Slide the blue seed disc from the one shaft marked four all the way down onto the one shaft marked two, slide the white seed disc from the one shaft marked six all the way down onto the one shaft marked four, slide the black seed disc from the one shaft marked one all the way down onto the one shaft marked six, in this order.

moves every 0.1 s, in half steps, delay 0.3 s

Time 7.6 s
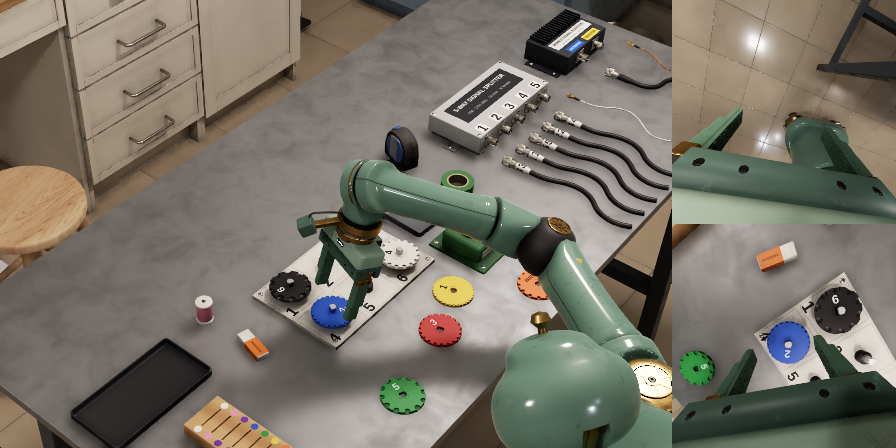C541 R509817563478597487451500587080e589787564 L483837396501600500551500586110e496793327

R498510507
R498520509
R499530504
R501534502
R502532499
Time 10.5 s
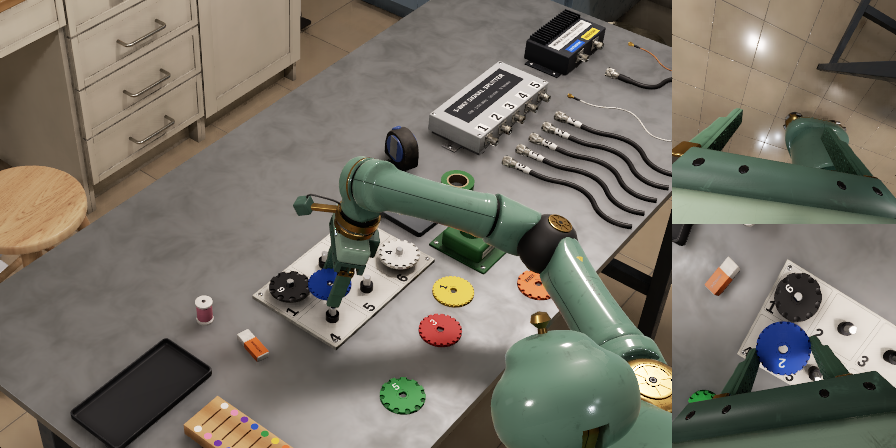C541 R507818573476597500503500600069e589785564 L483837396501600500551500586110e496793327

R498498559502606501500
R499500548502606499500
R500502537504604499500
R504506528504600501500
R505506517504588501500
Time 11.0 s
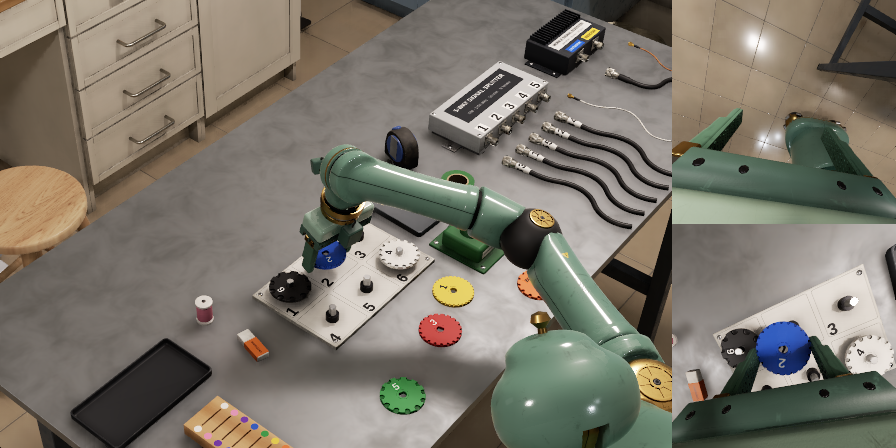C541 R505818590487597520583499556069e580780560 L483837396501600500551500586110e496793327

R505508509502570501500
R502506501502548499500
R502506499500526500500
R501502498500510500500
R502502499
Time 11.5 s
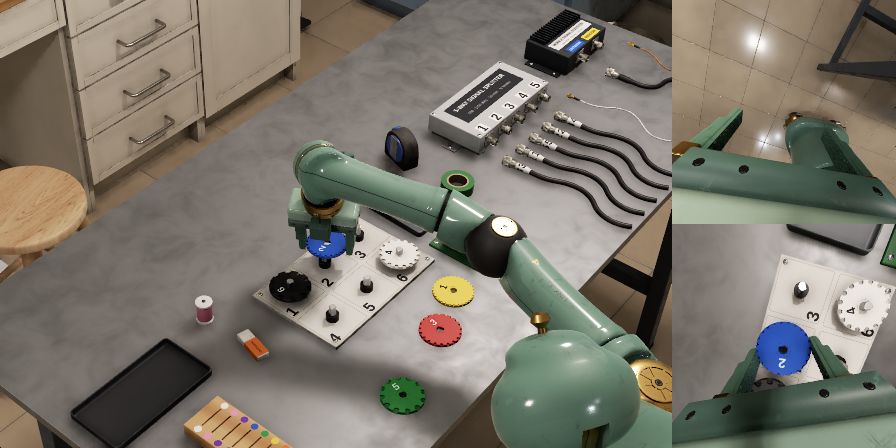C541 R505820597507596525597499477069e567777552 L483837396501600500551500586110e496793327

hold
hold
hold
hold
hold
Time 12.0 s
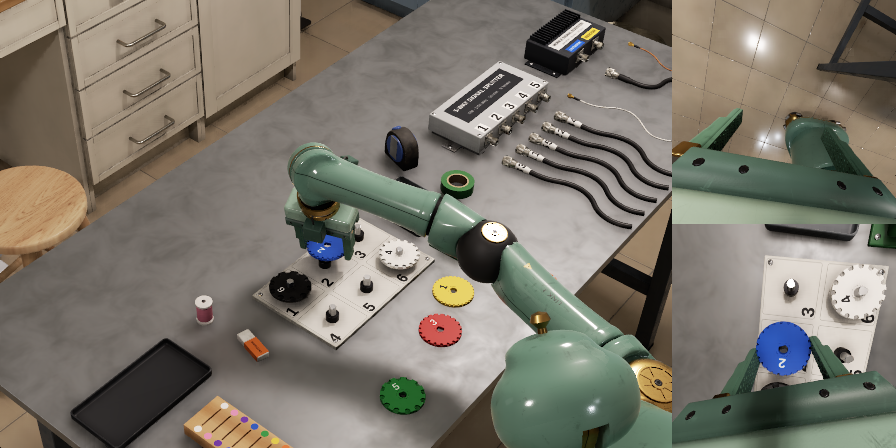C541 R506821597510596525594499465069e564777550 L483837396501600500551500586110e496793327

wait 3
R502496499
hold
hold
R501498498
hold
hold
R501500498
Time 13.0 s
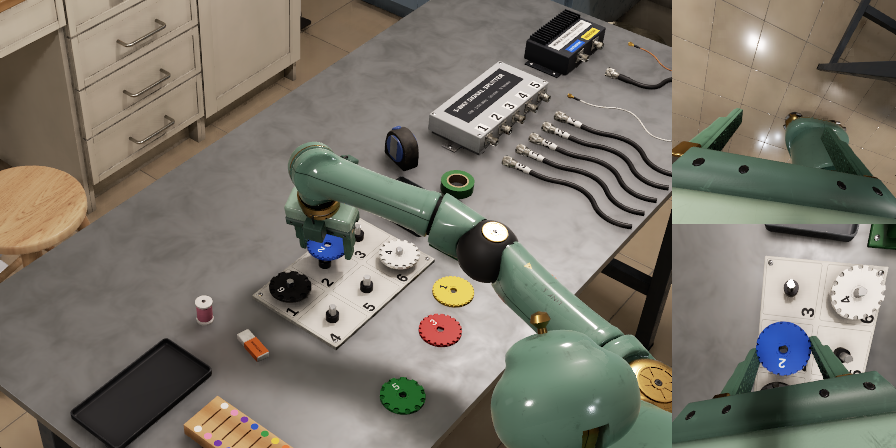C541 R506821597510596525594499465069e564777550 L483837396501600500551500586110e496793327

R498502494
R496502493499502502500
R496502493
R499504496
R501506498
R502508499
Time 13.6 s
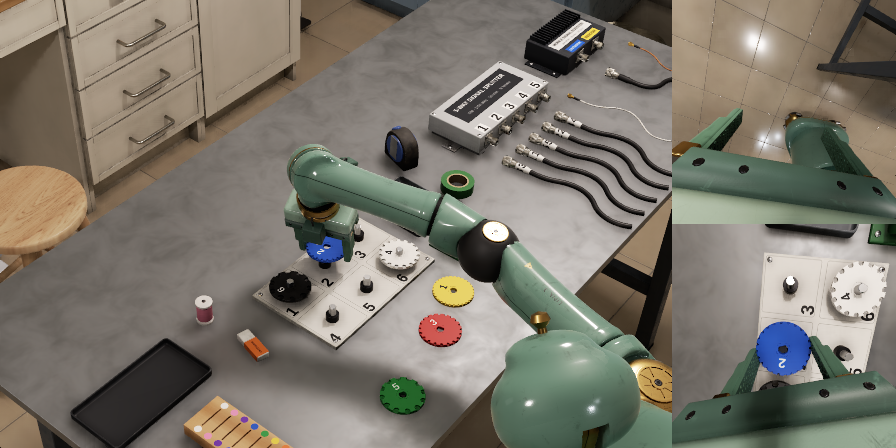C541 R505821596510597524594499465069e564778551 L483837396501600500551500586110e496793327

R500508500
R500508500
R500510500
R502512499
R501512498500500500500
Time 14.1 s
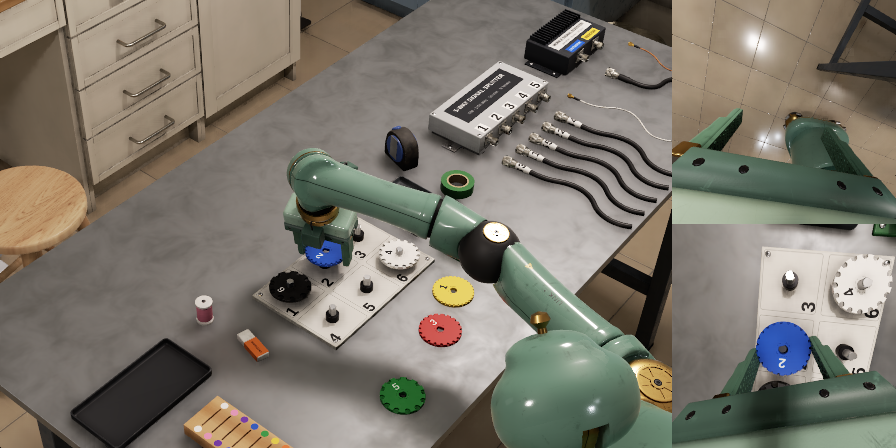C541 R505823595509597524593500464069e565778551 L483837396501600500551500586110e496793327

R501508498
R501508498 L501498498
R503510497
R503506497
R501504498
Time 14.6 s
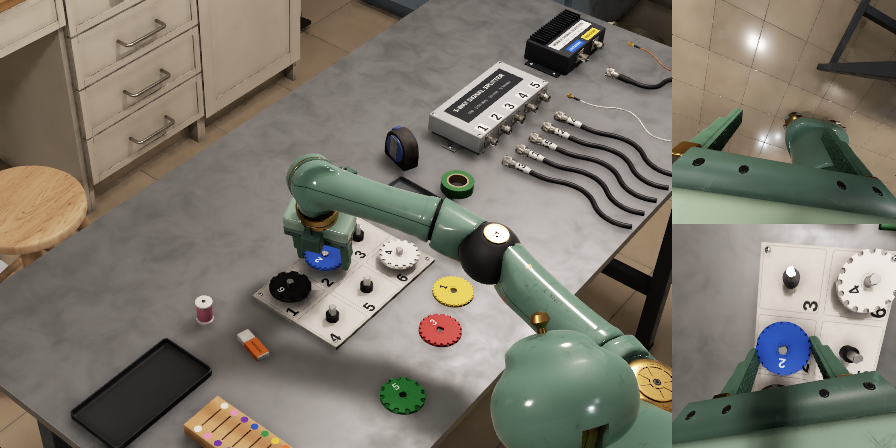C541 R505826595509596525594500465069e565780552 L483837396501600500551500586110e496793327

hold
hold
R501502498498500501511
R503500497
R502498499500500500500
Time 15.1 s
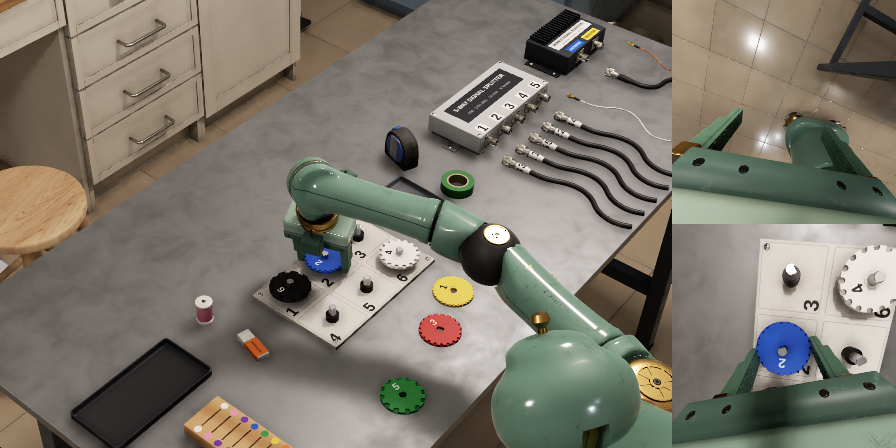C541 R505827595509596525594500465069e565780552 L483837396501600500551500586110e497793327

R502494499
R500492500
R502486499
R502476499
R504468499
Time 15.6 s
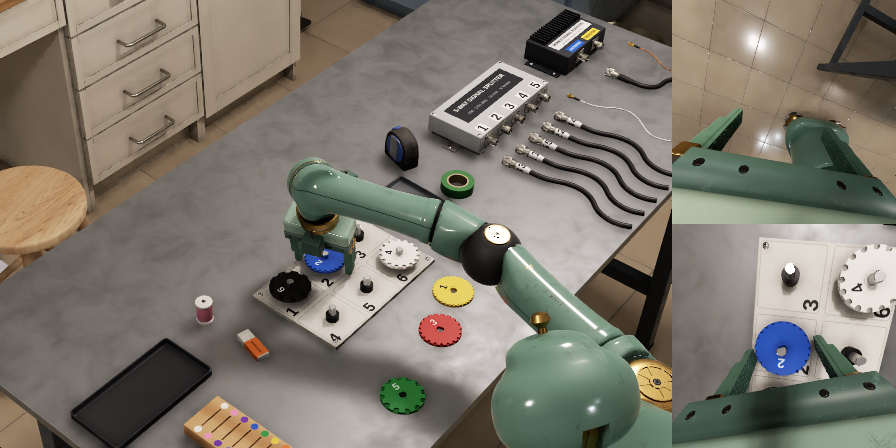C541 R505827595509597524594500465080e566780552 L483837396501600500551500586110e497793327

R513466501500496500500
R526468503500492500500e532478518
R556474507500486500500
R583482507500482500500
R603492510498478499500
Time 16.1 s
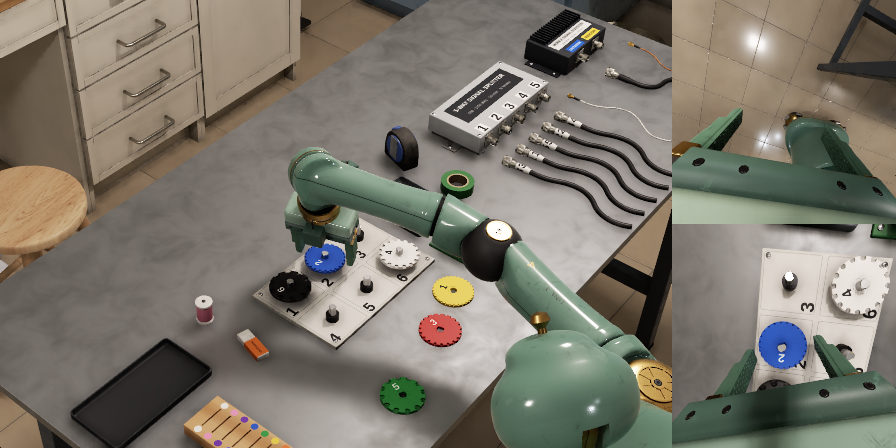C541 R506821595509597524594500466080e566778552 L483837396501600500551500586110e496793327

R603498510498478499500
R590506508499476498500
R570510505499476498500
R545514504498480499500
R523514502498484499500
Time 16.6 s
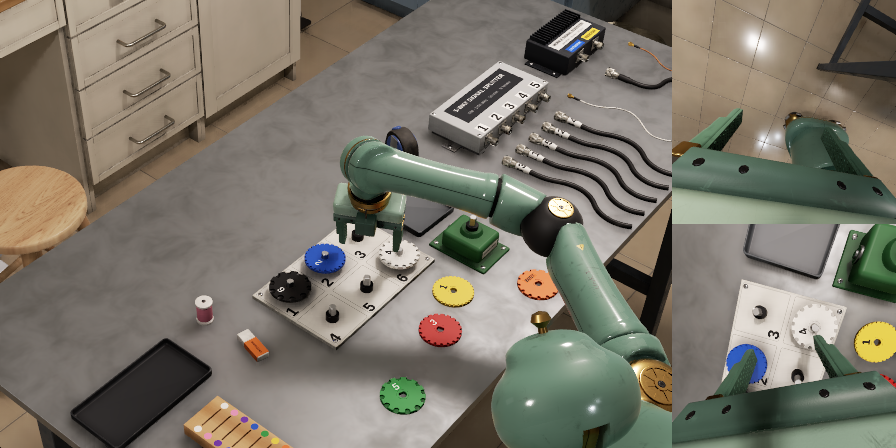C541 R526818597505597525598500482080e592776563 L483837396501600500551500586110e497793327

R509510502499490498500
R502506499499494498500
R500504500
hold
hold
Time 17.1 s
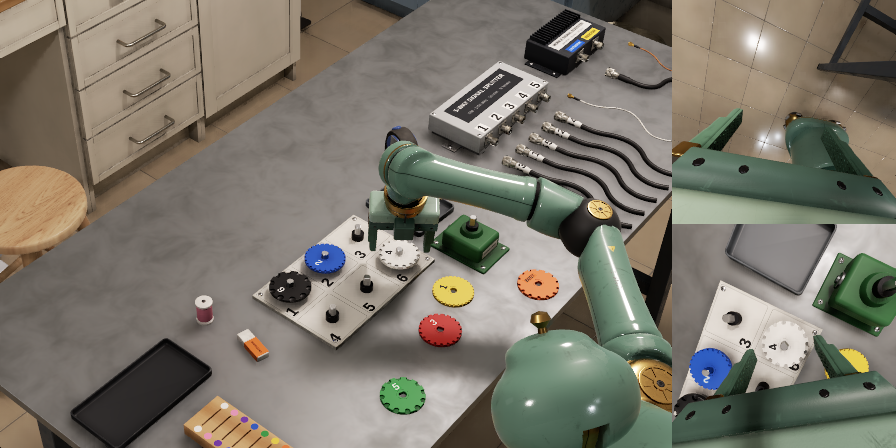C541 R536821598501597525600499498080e605780566 L483837396501600500551500586110e497793327

R502500499
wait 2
R502504499
R504512499
R504520499
R502522499
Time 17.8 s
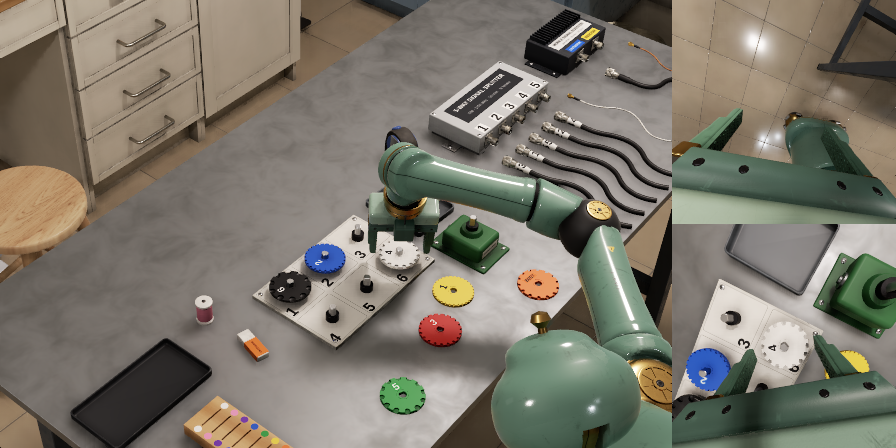C541 R536822598501597525600499499080e605780566 L483837396501600500551500586110e496793327

R499516498
R502508499501500502479
R502504499
hold
R502500499
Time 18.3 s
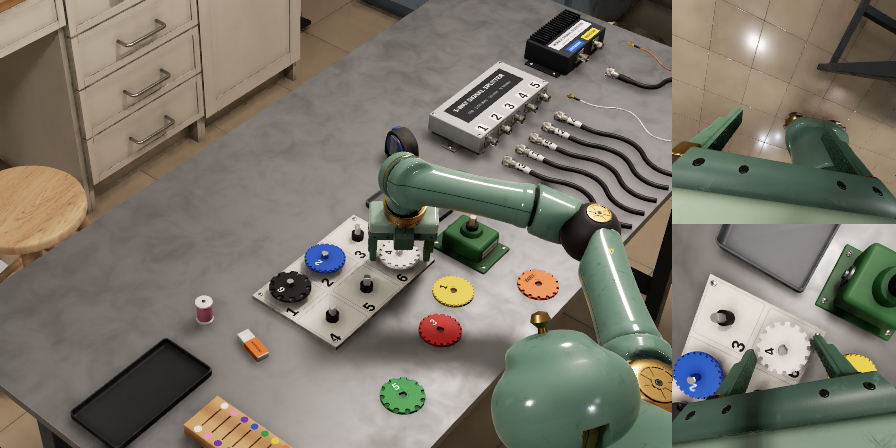C541 R537826598501597525600499499080e605782566 L483837396501600500551500586110e497793327

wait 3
R502496499
R502492499
R502484499
R502478499
R502474499
R502474499
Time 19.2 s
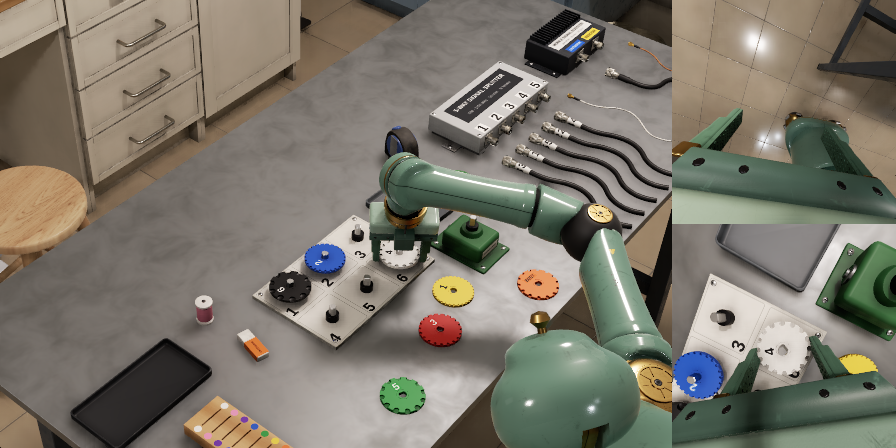C541 R537826598501597525600499499069e606782566 L483837396501600500551500586110e496793327

R499474498500492500500
R496478495500480500500
R488482487500462500500
R479486479500444500500
R468492470499422498500
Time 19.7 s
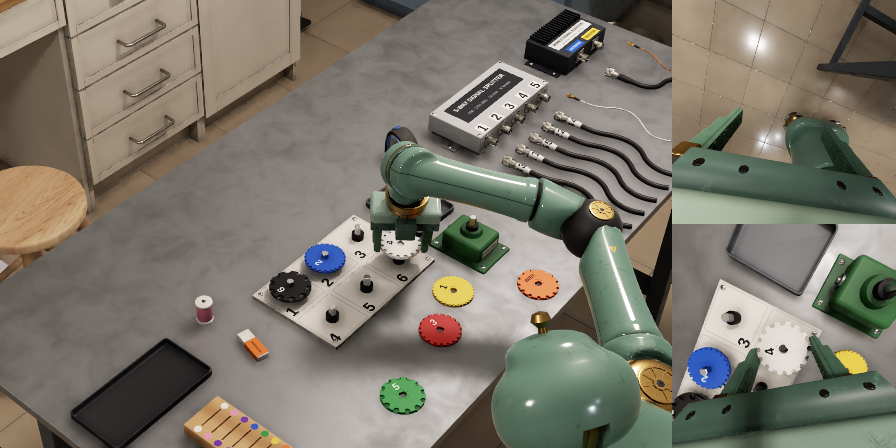C541 R537820598500597525600499501069e605780566 L483837396501600500551500586110e496793327

R459498460501404498500
R452500449500394500500
R451498443500390500500
R450498442500388500500
R449498440498386501500e468510497
